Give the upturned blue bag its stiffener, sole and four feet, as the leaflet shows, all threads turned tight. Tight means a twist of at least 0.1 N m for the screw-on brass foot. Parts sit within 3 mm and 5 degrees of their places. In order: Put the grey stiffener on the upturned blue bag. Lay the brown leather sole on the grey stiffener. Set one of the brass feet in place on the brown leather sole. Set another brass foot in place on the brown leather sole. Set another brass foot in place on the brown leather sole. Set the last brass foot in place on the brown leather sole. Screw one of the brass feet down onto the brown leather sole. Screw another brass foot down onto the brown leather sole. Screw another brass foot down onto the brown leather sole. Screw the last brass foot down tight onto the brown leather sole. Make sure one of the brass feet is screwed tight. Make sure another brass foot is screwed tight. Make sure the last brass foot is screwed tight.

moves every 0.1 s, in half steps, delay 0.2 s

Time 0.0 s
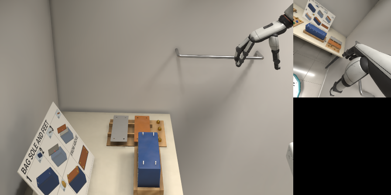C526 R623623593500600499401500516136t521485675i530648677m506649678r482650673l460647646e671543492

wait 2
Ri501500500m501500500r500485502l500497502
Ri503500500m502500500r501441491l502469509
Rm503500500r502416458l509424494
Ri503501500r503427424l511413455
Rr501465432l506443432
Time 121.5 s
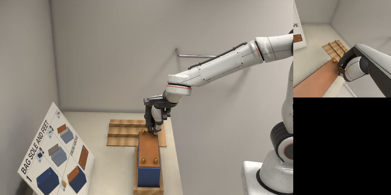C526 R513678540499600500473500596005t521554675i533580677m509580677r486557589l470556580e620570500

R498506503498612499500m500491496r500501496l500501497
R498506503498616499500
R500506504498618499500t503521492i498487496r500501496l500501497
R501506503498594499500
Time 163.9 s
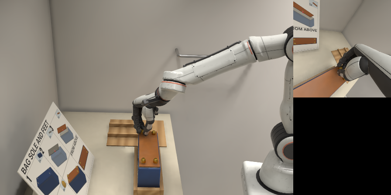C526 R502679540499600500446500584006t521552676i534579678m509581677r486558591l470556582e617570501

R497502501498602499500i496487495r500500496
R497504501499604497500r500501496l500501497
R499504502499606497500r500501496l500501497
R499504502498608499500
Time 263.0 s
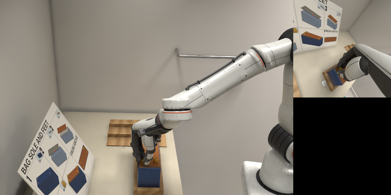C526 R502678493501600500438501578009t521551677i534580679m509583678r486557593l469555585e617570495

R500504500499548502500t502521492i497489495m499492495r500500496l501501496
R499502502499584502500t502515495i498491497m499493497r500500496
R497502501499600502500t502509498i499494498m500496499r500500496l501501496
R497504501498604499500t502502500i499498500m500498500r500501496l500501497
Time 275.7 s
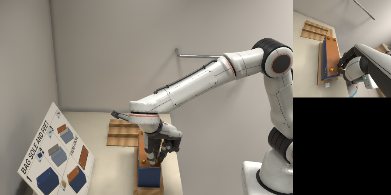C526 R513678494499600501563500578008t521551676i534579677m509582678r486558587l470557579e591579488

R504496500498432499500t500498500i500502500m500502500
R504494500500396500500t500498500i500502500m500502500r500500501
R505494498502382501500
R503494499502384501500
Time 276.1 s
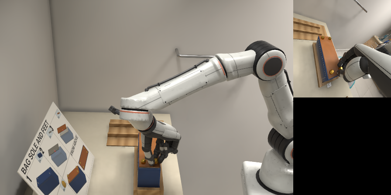C526 R513678494500600500562500579011t522549676i534581678m510583678r486558588l469557580e591579488

R504494500502388501500t500501500
R506496501502392501500t500502501i500498501m499495500r500499505l501498505
R506496501501396503500t500503501i500497501
R503498502499404502500t500503501i500502501m500494500
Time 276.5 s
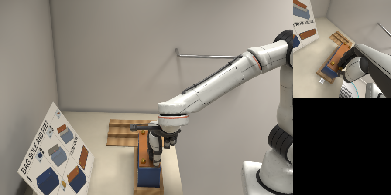C526 R513678494501600500480500598014t521548676i534582677m510584678r486558589l469557580e613571493

R503500502501438503500t500505500m500500499
R503504502t500504499i499496499m500498499
R500504500498528503500t501513496i498488497m499494497r500501497l500501497
R498504499497572501500t502522492i497483495m499488495r500500496l501500496
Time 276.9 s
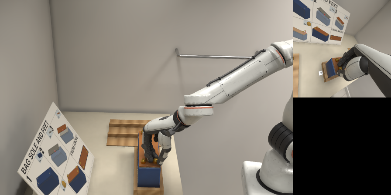C526 R514678494501600501424500565010t522550677i534583679m509580678r486557594l470555585e632569499

R498504499498598499500t504527490i497483494m499487494r500500496l501501496
R498502499500606500500t509529489i497484494m500487494r500500496l501501496
R498502499500610500500t510527490i497484494m500489495r500500496l501501496
R497504501499612497500r500500496
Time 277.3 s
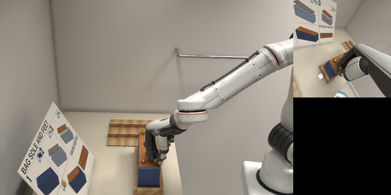C526 R514679494500600500457500591004t516553676i534580678m508577677r486557590l470555581e621570496

R496504503497618496500t510526490r500501496l500501497
R495504504498618499500t511526490i495484494r499501496l500501497
R497504505498606499500t507517494i496489496m499493497r500500498l500500498
R498500503499560497500t501504499i499497499m500498499r500499501l501499501
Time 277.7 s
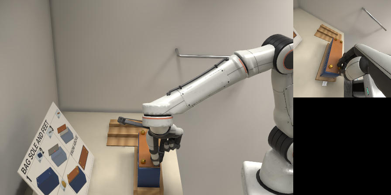C526 R513678493499600500539500592003t517554676i536579678m509576677r487557585l470557577e598576489

R500498504499506497500t500499500i501500500m500501500r500499503
R501496503498444499500t500499500i501501500m500502500l501500502
R502496501498400499500t500499500i500502500m500502500
R503496499500384500500t500498500i500503500m500503500
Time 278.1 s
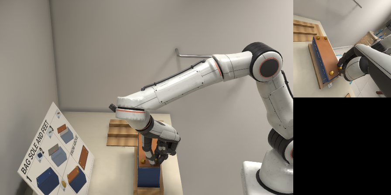C526 R513678493500600501576499565006t517552676i535580679m509577677r487557585l470556576e587581489

R502496501501384503500t501495500i499506499m501507500r500500502l500499502
R503496502501390503500t503496500i499505499m500508500r500501504
R503494502501394503500t505504501i498495500m500502501r499501508l500499507
R504496500501398503500i499495500m500501501
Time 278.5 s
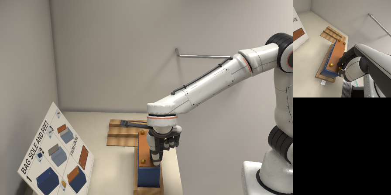C526 R513678493501600500504500600012t517549676i536584678m509581677r486556586l470556578e607573491

R505496503501402503500i499494500m500501500
R503500502501430503500t501503500m500502500r500500501
R503504504499470502500t500511496i498493498m500494498r500500498l500500499
R501506503499520502500t501520492i497488496m499488496r500500496l501500496
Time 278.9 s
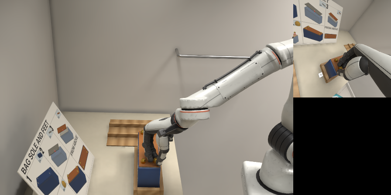C526 R514678493501600500439500579011t521552677i534582679m509585678r486557594l470555584e629569498

R499504502499568502500t502527489i497485494m499485494r500500496l501501496
R499502502499596502500m499488495r500500496l502501496
R498502503500606500500r500500496l501501496
R498502503498610499500r500500496
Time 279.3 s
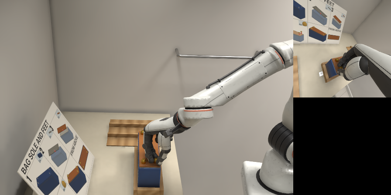C526 R514679493500600500431500573007t521554676i534580678m509584677r486557591l470555582e627569498

R498504503498614499500t502526490r500501496l500501497
R500504504499620497500i497489496r500501496l500501497
R502504505499622497500
R503504504498612499500r500501496l500501497
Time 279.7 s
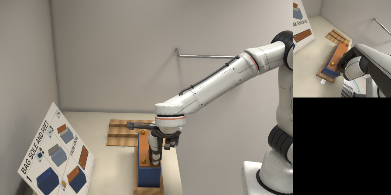C526 R513678493499600500513500599005t521554676i534579677m508583677r486557586l470557577e605573490

R503504504498572499500
R503504502499528497500
Rm500488495r499502498l500501499
hold
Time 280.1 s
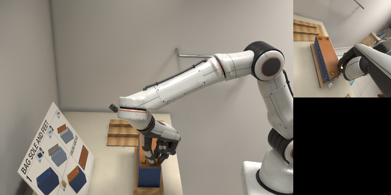C526 R512678494499600501576500565005t521554676i534579678m508583677r486559582l469558574e587581489

R503502499498502499500t501519493i498491497m500491496
R504500500t500507498i499497499m500497499r500499500
R504498500500494500500t500499500i500501500m499500500r501499501l500499501
R505496498500454500500t500499500i500501500m500501500r501499501
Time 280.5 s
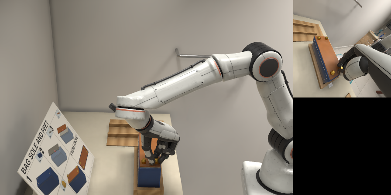C526 R512678494500600500577500563005t521554676i534579678m509583677r486560580l469559573e586581489

R505496498501410498500t500499500i500502500m500502500
R505494498502388501500t500498500i500502500m500503500
R505494498502384501500i500502500m500504500l501500500
R504496500502386501500t499498499i500502499
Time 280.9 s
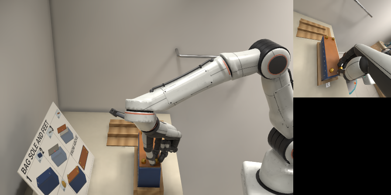C526 R513678494500600500551500586010t521551677i534581678m508585678r487559581l468558573e594578488

R504496500502392501500t500502500i500498500m501499500r499498510l501497509
R505496503501398503500t500504500i500495500m501496500r499498513l501497511
R505496503499400502500t500503500i500496500
R505498503499422502500t500499500i500495500m500496500
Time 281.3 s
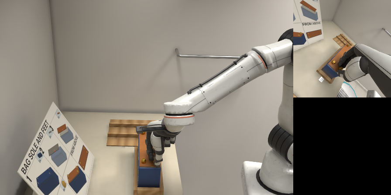C526 R513678493501600500468500595014t521550676i534583678m509588678r486558583l469558575e617570494

R503502504500460504500t500504499i499498499m500499499r500500501
R501504503500510504500t501514496i498493498m499495498r500501497l501501498
R500504500499560502500t502525491i497489495m499491495r500500496l501501496
R497504501498590499500t503527490i497487495m499489495r500500496
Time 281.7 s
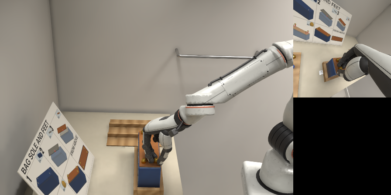C526 R514678494500600500422500563010t522551677i534580679m509584678r486557594l470555584e633569499

R496504503498604499500i497486495m499488495r500500496l501501496
R498504503500610500500i497487495r500500496l501501497
R500504504501614498500r500501496l501501497
R500504504499618497500r500501496l500501497
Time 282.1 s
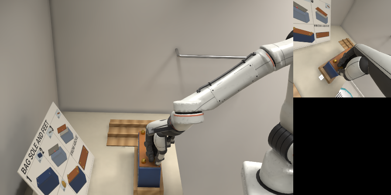C526 R513678493499600499468500595005t521554676i534578678m508583677r486557589l470557580e618570494

R500506504498620499500
R503506504498620499500t503521492i498490496m500491496r500500497l500500498
R503502502497580496500t501509497i499496498m500496498r499500500l501500500
R503500502497530496500t500499500i500501500m500501500r500500502l501500502
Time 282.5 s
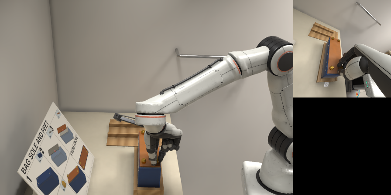C526 R513678493499600500541500591005t521554676i534578677m508583677r486558585l470558577e594577488

R504498500498468499500t500499500
R505496498500414500500t500499500i500502500m500502500
R505496498503390499500t500498500i500502500m500502500
R505496498503384499500t499498500i500502500m500503500
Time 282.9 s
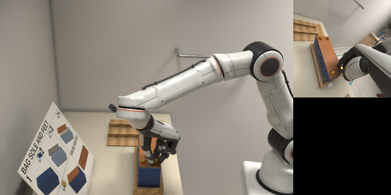C526 R512678494500600500570500572008t521552676i534579678m508584677r486558586l470558577e589580489

R505496498502386501500i499502500m500501500
R507494499499390502500i499500500m501501501r500499503l500499503
R505496503499396502500t500504500i500496500m501497501r500499508l500497507
R505496503501402503500
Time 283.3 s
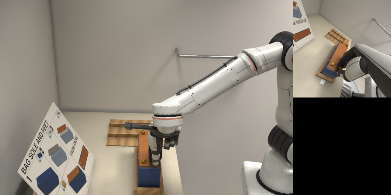C526 R513678493501600500492500600013t521550676i534582678m508587677r486558586l470558578e610572491

R503498502501416503500i500501500m500495500
R503502502501452503500t500499500m500495500
R503504504499498502500t500507498i499495499m500497499r500500499l500501499
R499504502499548502500t501517494i498489497m500493496r500500496l501501497
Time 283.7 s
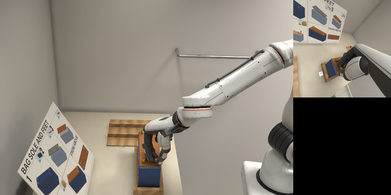C526 R514678493501600500427501568009t522552677i534580678m509584678r486557594l470555585e631569499

R497504501499586502500t502527490i497485495m499489493l501501496
R497504501499602502500t503527490m499488494r500500496l501501496
R499502502500608500500r500500496l501501496
R498502503499614497500r500500496
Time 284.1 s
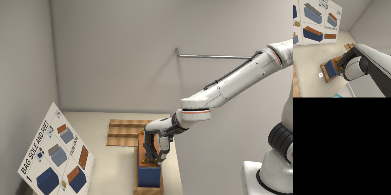C526 R514679493500600500447500585006t521553676i534579678m509583677r486557591l470556582e624569497

R498504503499618497500r500501496l500501497
R500504504498620499500r500501496l500500497
R503504504498620499500t504524491l500500498
R503504504497590496500t502512496i499494498m500495498r500500499
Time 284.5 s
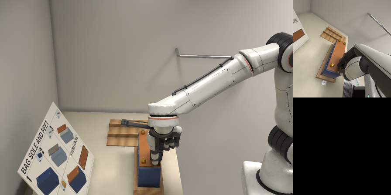C526 R513678493499600500526500597005t521554676i534579678m508583677r486557586l470557578e601575489

R503500502497542496500t500499500i500501500m500500501r500499502l500500502
R504498500499480497500m500501500
R505496498500424500500t500499500i500502500m500502500r500500502
R505494498500392500500t500499500i500502500m500502499
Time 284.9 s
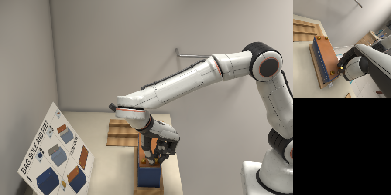C526 R512678494500600500578500563007t520553676i534579678m508583678r487557584l470557576e586581489

R505494498502384501500t499498500i500503500m500503500l501500500
R504496500502384501500m500502500
R504496500502390501500t499498499m500499500
R504496500502396501500t501505500i500495500m501496500r499500507l500498507
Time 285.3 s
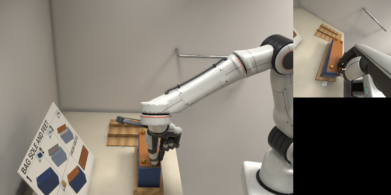C526 R513678493501600499528500596011t521551676i534582678m508585677r487557586l470557578e603574490

R504496500501398503500t501504500
R505498503499408502500i500494500m501496501
R503500504499442502500t500501500i499499500m501500500
R501504503498488503500t500510497i498494498m500496498r500500499l500501498
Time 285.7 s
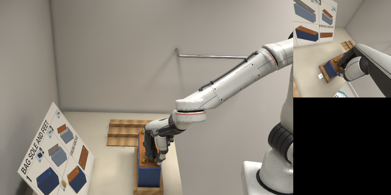C526 R514678493502600501449500586010t521551676i534582678m509584678r486557590l470556581e626569497

R500506500498540503500t501520493i497490496m499492495r500500496l501501496
R500504500499580502500t503527489i497487494m499488494
R497504501500600500500r500500496l501501496
R499504502500608500500i497487495m499487495r500500496l501501496
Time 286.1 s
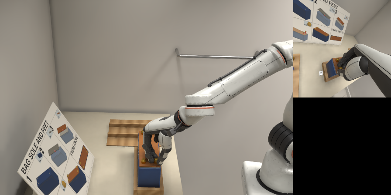C526 R514678494500600500426500567008t521552677i534580679m509583678r486557593l469556584e630569498

R498504503498612499500t503525491r500501496
R498504503499616497500r500501496l500501497
R500504504499620497500r500501496l500501497
R501506503499620497500
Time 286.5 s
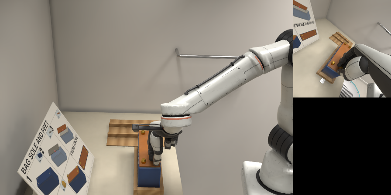C526 R513678493499600500500500600005t521554676i534579678m508583677r486557587l470557578e609572491

R503506504497598498500r500501496l500501497
R502506501497550498500
R504504500499514497500
Rr499502498l500501499
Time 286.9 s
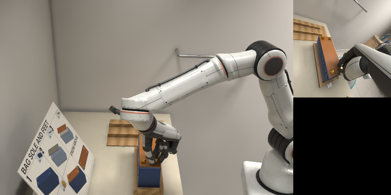C526 R512678494499600501574500567005t521554676i533579678m508582677r486558582l469558575e588581489

hold
hold
R504502500t501514495i499493497m500493497
R504500500500494500500t500501500i500499500m500499500r500499501
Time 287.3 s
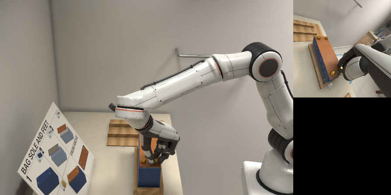C526 R512678494500600500577500563005t521554676i533579678m508582677r486560580l469560573e586581489

R504498500500454500500t500499500i500501500m500501500
R505496498500408500500t500499500i499502500m500502500
R505496498500386500500t500499500i499502500m500503500
R505496498502382501500t499498500i500502500m500503500
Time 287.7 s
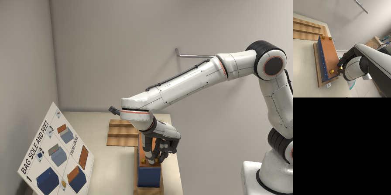C526 R513678494500600500560500580009t522552677i534580678m508583678r486559580l469560573e589580489

R504496500502388501500t499498499i500502499m500503500
R504496500501392503500t499500500i500498500m501499500r500498510l501496510
R503496502501396503500i500499500m501496500r500498513l501496512
R505496503501400503500t500499500i500501500
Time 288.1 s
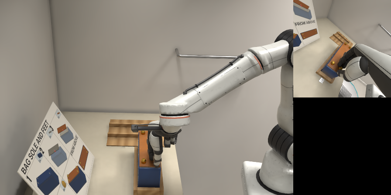C526 R513678493501600500478500598014t521550676i534583678m508586678r486559581l469560573e611572492

R505498503501420503500m500495500
R503502502501460503500t501508498i499495499m500498499r500501500l501500500
R500504500499508502500t502519494i498489497m499494496r500501496l501500496
R498504499497558501500t503528490i498485495m499490494r500500496l501501496
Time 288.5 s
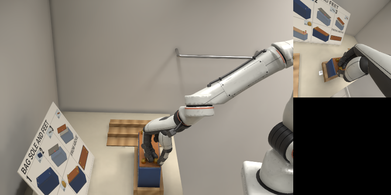C526 R514678494501600501423500564012t521549676i534584678m509582678r486557593l469556585e632569499

R498502499499592502500r500500496l501501496
R497502501499606502500t505523491r500500496l501501496
R496502503500606500500t506523492r500501496
R496504503499612497500r500501496l500501497
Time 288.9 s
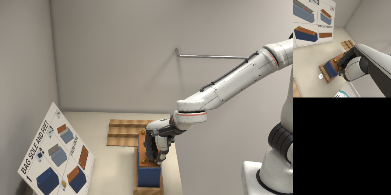C526 R514679493500600500459500591005t519554675i534580678m508581676r486557589l470557580e623569496

R496504503499616497500r500501496l500501497
R498504503498622499500
R500504504498618499500t505519493i497489496m500493497r500501497l500501498
R500502504499580497500t502508498i499495499m500497499r499500500l501500500
